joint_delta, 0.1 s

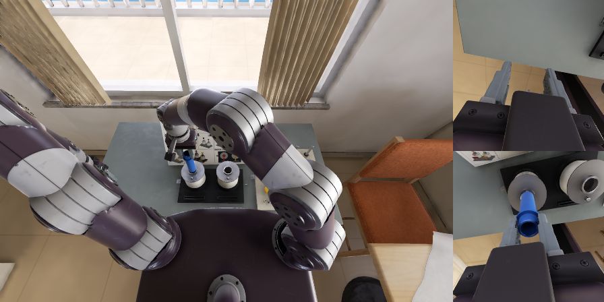R joints -48 29 23 76 0 52 49, 365 154 266, 0 -1 -100, 0 -100 1, 31. L joints 52 26 14 113 0 27 -51, 274 467 214, -1 -1 -100, 2 -100 1, 54. Torso joints 809. Base. Head 0 58. Camera 11 3 862, 53 0 -85, 0 -100 0

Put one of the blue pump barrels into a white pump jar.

R498505505501501489501469
